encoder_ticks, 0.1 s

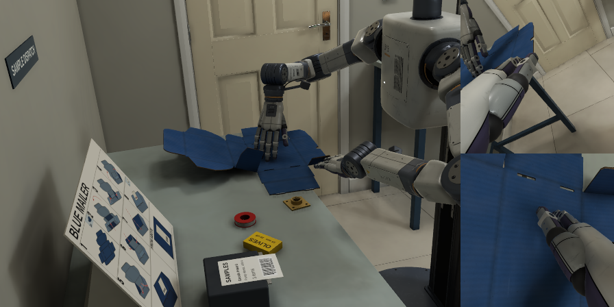R joints 42 57 -48 122 71 -87 -9, 412 -232 831, -16 -34 -93, 43 82 -38, 30, tips 55 104 74, 26 143 96, 5 155 100, -18 145 97, -40 122 85. L joints 43 62 -83 134 72 -29 -19, 286 58 786, -6 -31 -95, -16 94 -30, 29, tips 55 -104 74, 27 -143 97, 5 -152 104, -17 -142 101, -40 -123 86. Torso joints 629. Base. Camera 688 1268 1440, -7 -92 -39, -99 11 -9
2530,2698,1499,3440,2853,1059,1949,30,55,104,74,26,143,96,5,155,100,-18,145,97,-40,122,85,2541,2752,1108,3571,2869,1719,1829,29,55,-104,74,27,-143,97,5,-152,104,-17,-142,101,-40,-123,86,629,0,0,2048

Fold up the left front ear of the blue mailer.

2536,2687,1485,3429,2848,1034,1950,16,55,104,74,26,144,96,6,145,111,-18,145,98,-40,123,84,2602,2690,1128,3601,2791,1601,1981,30,55,-104,74,27,-143,97,5,-154,102,-18,-145,97,-40,-123,86,628,0,0,2048
